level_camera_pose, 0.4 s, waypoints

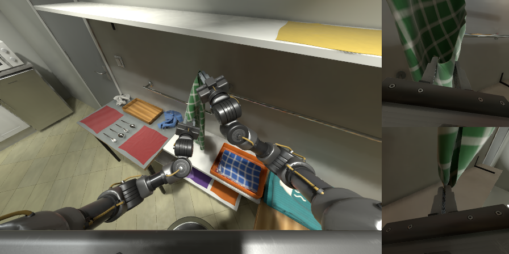R 49 255 510, -34 -14 93, -89 37 -27, 3. L -6 502 492, 11 17 98, -96 -22 14, 33. Base. Head 0 49. Camera 839, 0 75 66, 100 0 0
R512564378466486593411537473003 L499626373511517598404478514033 B500500500 E500500

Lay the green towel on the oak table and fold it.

R512564378466486593411537473005 L499626373511517598404478514021
